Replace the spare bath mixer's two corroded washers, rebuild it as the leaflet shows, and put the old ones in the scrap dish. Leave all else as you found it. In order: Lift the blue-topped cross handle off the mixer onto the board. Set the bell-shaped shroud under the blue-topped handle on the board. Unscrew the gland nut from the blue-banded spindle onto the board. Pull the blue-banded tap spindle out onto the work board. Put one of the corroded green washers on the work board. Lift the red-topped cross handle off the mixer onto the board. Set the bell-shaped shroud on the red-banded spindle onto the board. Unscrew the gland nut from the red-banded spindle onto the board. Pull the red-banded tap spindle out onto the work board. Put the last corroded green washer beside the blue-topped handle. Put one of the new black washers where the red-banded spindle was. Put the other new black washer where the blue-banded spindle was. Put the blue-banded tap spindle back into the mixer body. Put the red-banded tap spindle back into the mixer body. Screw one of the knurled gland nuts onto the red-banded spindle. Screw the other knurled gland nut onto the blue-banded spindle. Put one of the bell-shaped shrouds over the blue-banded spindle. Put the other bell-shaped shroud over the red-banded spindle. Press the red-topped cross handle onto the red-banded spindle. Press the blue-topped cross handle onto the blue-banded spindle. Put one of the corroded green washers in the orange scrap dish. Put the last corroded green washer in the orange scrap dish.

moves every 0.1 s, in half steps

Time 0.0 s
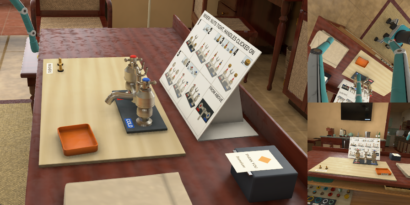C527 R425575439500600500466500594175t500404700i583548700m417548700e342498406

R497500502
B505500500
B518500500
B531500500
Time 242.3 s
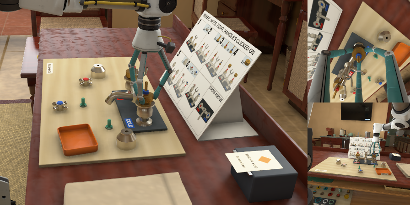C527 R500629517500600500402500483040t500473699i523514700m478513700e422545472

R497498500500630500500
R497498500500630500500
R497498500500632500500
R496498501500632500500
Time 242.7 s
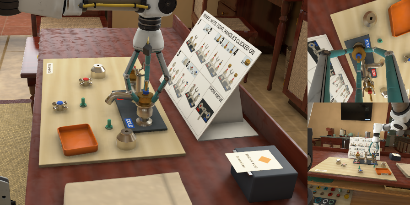C527 R500629517500600500419500559040t500473699i523514700m478513700e421547473

R496498501500630500500
R496498501498630501500i483488494m517489494
R496498501498630501500
R496498501500632500500
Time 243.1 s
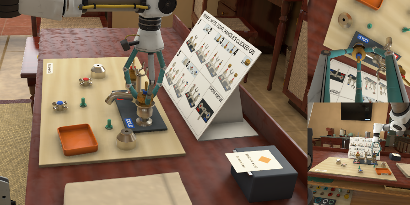C527 R500629517500600500478500597040t500473699i523514700m478513700e421548473

R496498501499632498500
R496498501500630500500
R494498502500622500500
R496498501500586500500
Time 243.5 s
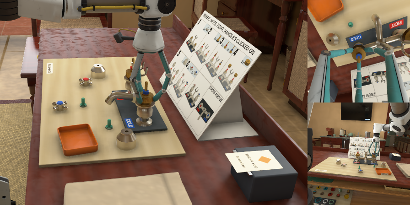C527 R500629516500600500563500578040t500473699i524513700m478513700e420550474

hold
hold
R495496503500502500500
hold
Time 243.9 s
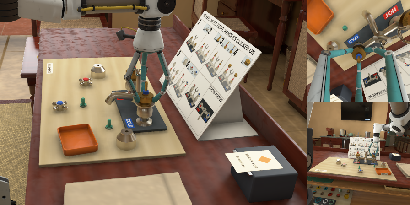C527 R500629516500600500576500565040t500473699i524513700m478513700e420550474

hold
Rt500509498i487492496m512491496
R494498502500492500500t500503499i495497499m504497499
R496498501500454500500t500499500i501500500m499500500
R497498502500412500500t500499500i502500500m499501500
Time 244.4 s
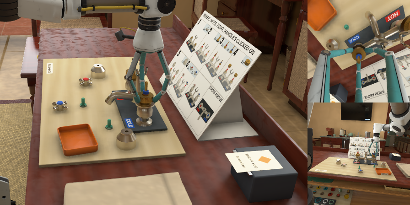C527 R500629516500600500565500576043t500472699i524515700m476513700e420550474

R497498502500382500500t500498500i503500500m500501500
R497498502500372500500t500497500i502501500m500502500
R497498502500370500500t500496500i503502500m498502500
R497500500500370500500t500498500
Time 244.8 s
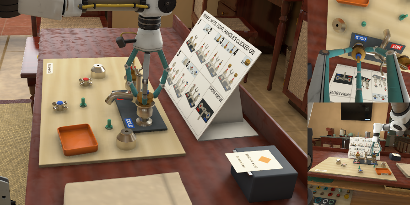C527 R499628517500600500493500600049t500469699i527516700m474516700e421548473

R497500500500370500500m497502500
R498500501500370500500m498501500e500498503
R498500501500370500500
R497500502500368500500t500499501
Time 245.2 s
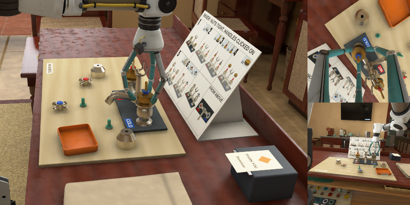C527 R499629517499600500423499564052t500468699i528516700m472517700e421547473

R497500502499368498500
R497500502502368499500m500501499
R496500501500370500500
R497500500500370500500
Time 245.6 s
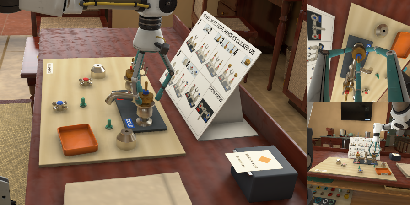C527 R500628516499600500401499488052t500467700i528516700m473515699e422546473

R494500502500368500500
R497498502500368497500
R498500501500370500500
R497500500500370500500
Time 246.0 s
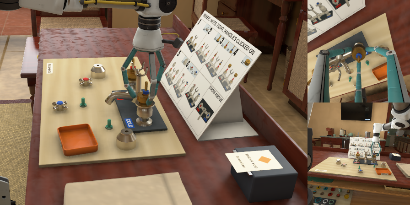C527 R500629517500600500441500419052t500467700i528516700m472516699e422544472

R497500500500370500500
R497498500500370500500
R496500501500370500500
R497500502500376500500t500504500i497498500m502499501
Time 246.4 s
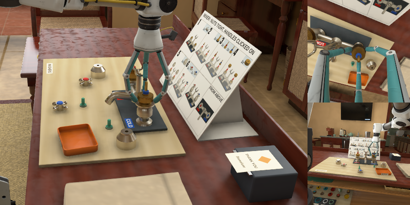C527 R499628516500600500518500402052t500468700i528516700m472516699e423542472

R497502502500414500500t500506500i495497500m504498501
Rt500506500
Rt500506500i495497500m505497500
Rt500501499i500499499m505497499
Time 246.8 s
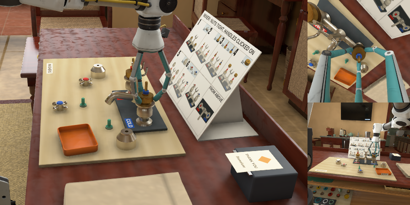C527 R499629516500600500544500410043t500472700i525515699m477514700e423542472

R496500501500500500500t500502499i499499499m502499499
Rt500508498i492495498m508495498
Rt500514497i484491496m513492496
R498498501500508500500t500517496i480488494m518489494
R498498501500546500500
R498498501500588500500
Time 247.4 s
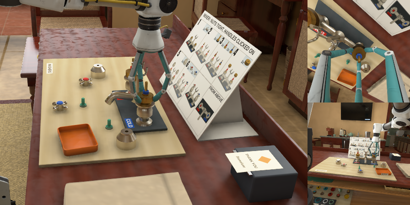C527 R499629517500600500536500407040t500474700i523514700m478514699e423542472

R497498500499618498500
R497498500499628498500
R497498500499630498500
R497498500500630500500e497512507
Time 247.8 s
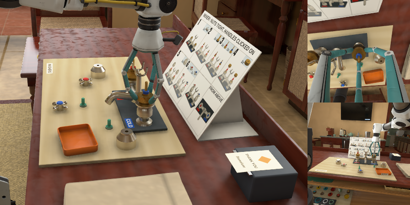C527 R500629517500600500454500411040t500474700i523514700m478513699e423543472

R497498500500630500500
R497498500500630500500
R497498500499632498500
R496498501499632498500
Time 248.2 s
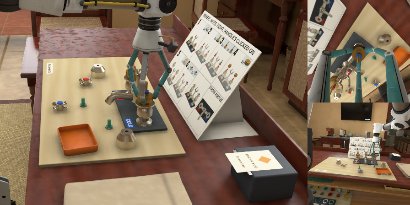C527 R500629517500600500404500473040t500474700i523514700m478514699e422545472

R496498501500632500500
R496498501500630500500
R496498501500630500500
R496498501500630500500
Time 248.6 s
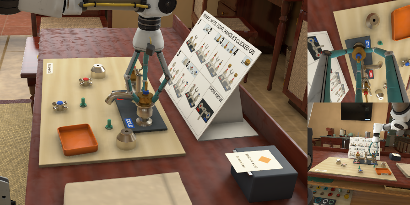C527 R500629517500600500414500551040t500474700i523514700m477513699e421546472

R496498501500630500500
R496498501500630500500
R496498501500632500500
R497498502500632500500i482487494
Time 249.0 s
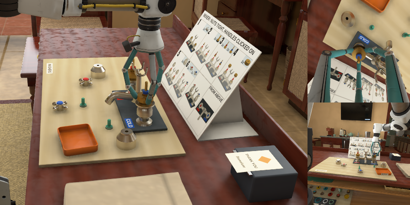C527 R500629516500600500478500597040t500474700i523514700m477514700e421548473

R497498502500630500500e498514511
R497498502500630500500
R496498501500630500500
R497496502500624500500
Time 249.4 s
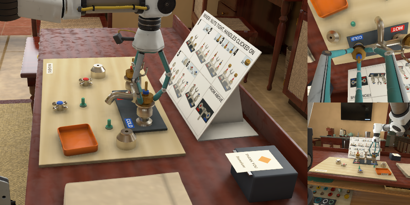C527 R500629516500600500555500584040t500474700i523514700m478514699e420550474

R497498502500586500500
R497498502500544500500
hold
hold
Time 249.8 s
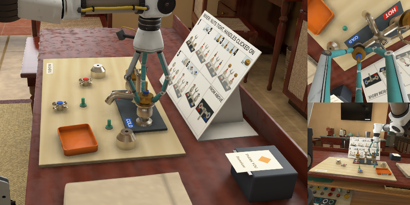C527 R500629516500600500576500565040t500474700i523514700m478514699e420551474

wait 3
R497496502
hold
hold
Rt500508498i491494497m508494497
R497496502500492500500t500501500i500500501m500500501
R497496502500454500500t500499500i501500500m499501500
R497496502500412500500t500499500i501501500m499501500
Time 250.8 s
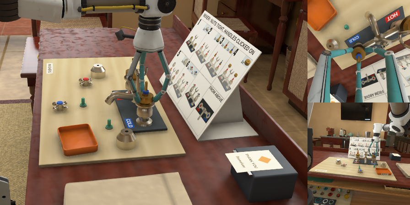C527 R500628517500600500565500576044t500472700i524514700m475514700e420550474

R497498502499384498500t500498499i502501499m499501499
R498500501500374500500t500498500i503502500m499501500
R498500501500370500500t500496500i504502500m497502500
R497500500500370500500i502501500
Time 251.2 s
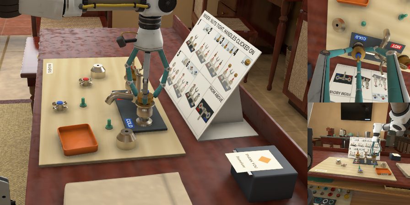C527 R500628517500600500493500600050t500468700i527516700m474516700e421548474

R494500499500370500500m498501500
R496500501500368500500
R498498501500368500500
R498500501500368500500
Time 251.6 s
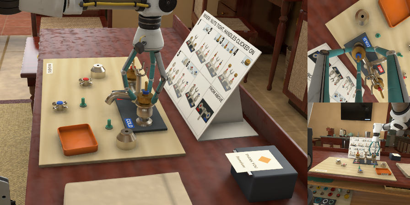C527 R500628517500600500422500563052t500467700i528517700m473517700e422546473

R497500500500370500500
R496500501500370500500
R495500503502370499500m499501500
R497500502502370499500
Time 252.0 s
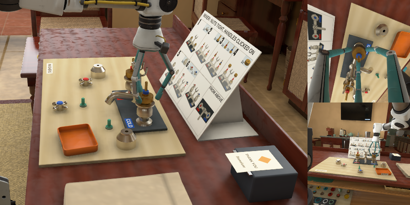C527 R500628517499600500401499488051t500467700i528517700m473515700e422545473

R494502502500368500500
R497500500499368498500
R497500500499368498500
R498500501500370500500
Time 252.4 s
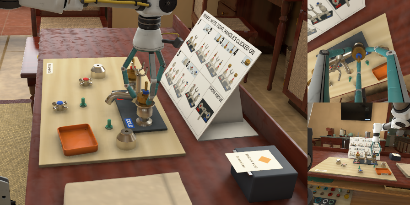C527 R500628517500600500441500419052t500467700i528517700m472516700e422543472

R498498501500370500500
R498498501500370500500e502500503
R496500501500370500500
R496500501500376500500t500504500i498498500m503498500
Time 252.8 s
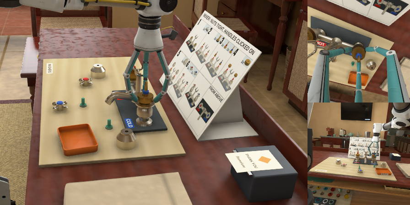C527 R500628517500600500518500402052t500468700i528517700m472516700e423543472

R497502502500414500500t500506500i496497500m504497500
Ri496497500m504497500
R497500502t500506500i495497500m505497500
Rt500500499i495497500m501500500
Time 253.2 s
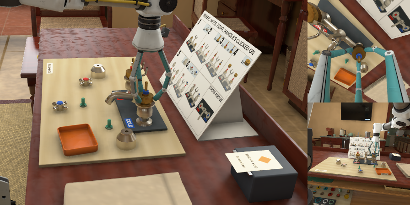C527 R500628517500600500544500410043t500473700i524514700m475514700e423542472

Rt500503499i497498499m504498499
Rt500508498i490494497m510494497
Rt500514497i485491495m516491495
Rt500515496i482490494m519489494
Ri482490494
R497500500
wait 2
R497500500500544500500
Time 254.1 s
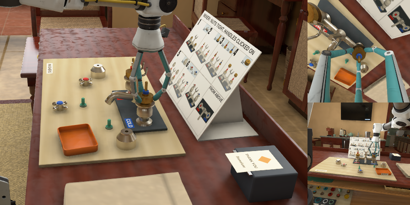C527 R500628517500600500543500410040t500475699i523513699m476513699e423542472

R497500500500590500500
R497500500500622500500
R497500500500628500500
R497500500500630500500
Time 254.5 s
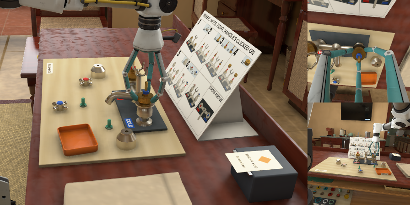C527 R500628517500600500473500404040t500474699i524513699m477513699e423543472

R497500500499630498500
R497500500499632498500i481491494m517489494
R496500501500632500500
R496500501500630500500
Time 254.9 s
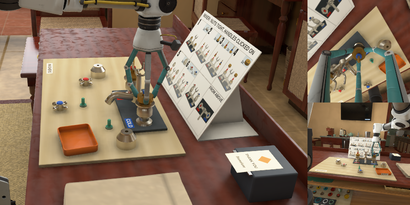C527 R500628517500600500411500454040t500474699i523513699m477513699e422544472

R496500501500630500500
R496500501500630500500
R496500501500632500500e499512508
R496498501500632500500
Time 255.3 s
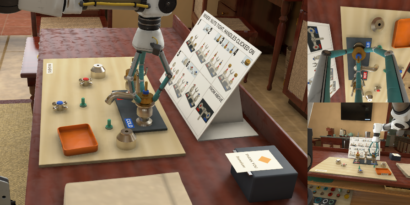C527 R500629516500600500405500533040t500474699i523513699m476513699e422546472

R496498501500630500500
R497498502500630500500
R497500502500630500500
R497498502500632500500
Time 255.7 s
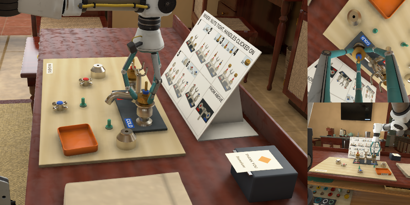C527 R500629516500600500458500591040t500474699i523513699m476513699e421547473

R497498502500632500500
R497498502500630500500
R497498502500630500500
R497498502500630500500
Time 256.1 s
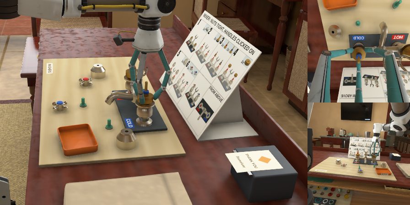C527 R499629516500600500537500593040t500474699i523513699m476513699e421549473

R498498501500624500500
R498498501500586500500e500510510
R498498501500544500500i481492494
hold
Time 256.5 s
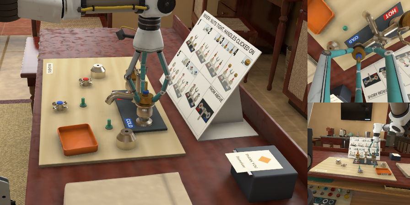C527 R499629516500600500576500565040t500474699i523513699m477513699e420551474

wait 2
Rt500510498i485494496m513492496
R498498501499492498500t500503499i495498499m505497499
R498498501500454500500t500499500i501500500m499500500
R498498501500412500500t500499500i501501500m499501500
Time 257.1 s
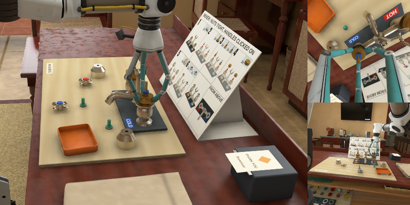C527 R500628517500600500570500571042t500473699i524514700m475513700e420550474

R497500500500382500500t500499500i502501500m499502500
R496500501500372500500t500498500i502501500m499502500
R496500501500370500500t500497500i504501500m497502500
R497500502500370500500i503501500
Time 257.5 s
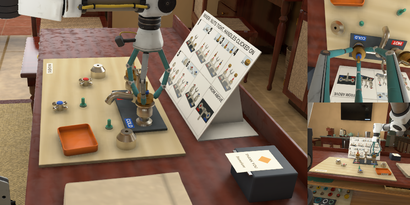C527 R500628517500600500503500600048t500470699i526515700m474515700e421548473

R497500500500370500500t500498500
R497500500500370500500
R498500501500370500500t500499500
R497500502500368500500
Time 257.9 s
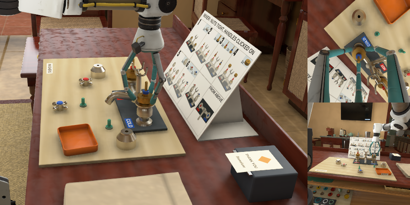C527 R500628516500600500430500571052t500468699i528516700m472516700e422547473

R497500502500368500500
R496500501500370500500
R497500502500370500500
R498498501502370499500m500501500
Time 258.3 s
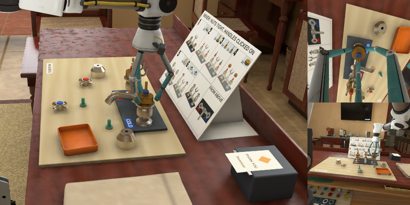C527 R500628516500600500400500498051t500468699i528516700m473513699e422545473

R494500502500368500500
R496500501500368497500
R497500500499368498500
R497500500500370500500
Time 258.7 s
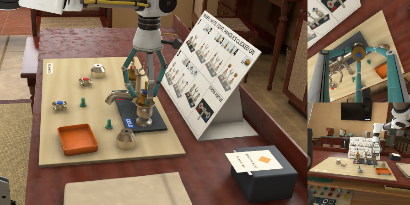C527 R500629516500600500433500425052t500468699i528516700m472516699e422543472

R497498502500370500500
R497500502500370500500
R498500501500370500500
R498500501500376500500t500503500i497499500m502498500
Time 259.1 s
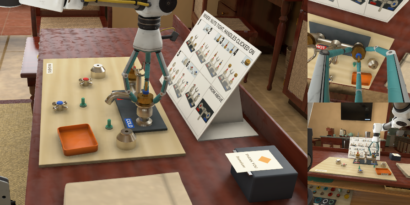C527 R500628516500600500508500400052t500468699i528516700m472516699e423542471

R497500502500414500500t500505500i495498500m504497500
hold
Rt500505500i495497500m504498500
Rt500499500i495497500m500501500
